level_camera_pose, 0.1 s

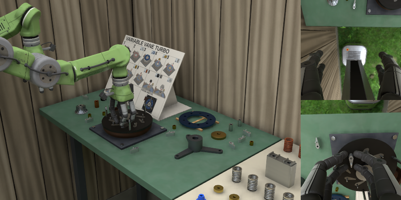R -125 696 1424, 0 100 0, -64 0 77, 12, tips 18 -14 147, 18 14 147, -18 14 147, -18 -14 147. L -441 551 1465, 0 100 0, 62 0 -78, 126, tips 18 74 147, 18 -74 147, -18 -74 147, -18 74 147. Base. Camera 773, -1 40 92, 100 3 0
R469674606500600500436500577012t500500500i500500500m500500500r500500500 L390638616500600500562500422126t500500500i500500500m500500500r500500500 B500500500

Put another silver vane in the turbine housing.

R469665604500600500444500583012t500501500
